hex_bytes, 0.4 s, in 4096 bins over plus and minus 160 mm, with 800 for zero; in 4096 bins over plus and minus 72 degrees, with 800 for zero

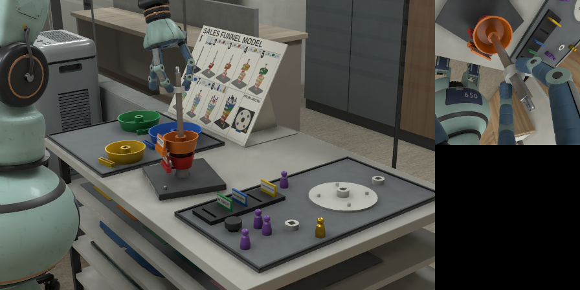R -108 371 1419, 22 93 -31, 52 -37 -77, 87, tips 0 -112 126, 20 9 149, -19 8 149. Base. Camera 1389, -1 34 94, 100 3 0

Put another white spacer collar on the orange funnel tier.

7F4689B727898008027DD800800800800800800800800800800800800
